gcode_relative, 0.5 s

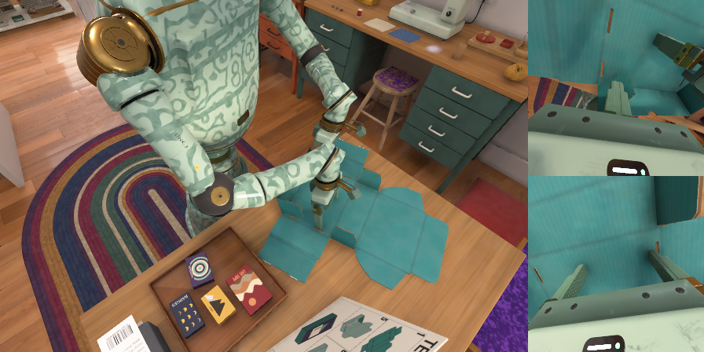R 461 -42 16, 18 0 -98, 0 -100 0, 110. L 376 91 61, 0 -21 -98, 0 -98 21, 0. Base. Camera 523 -515 746, -31 52 -79, 86 51 0

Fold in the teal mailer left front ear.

T1 G91 G1 X0.0 Y0.0 Z0.0 A0.0 B0.0 C0.0 S109.9
T2 G91 G1 X-23.4 Y-24.0 Z-17.9 A0.0 B0.0 C0.0 S0.5
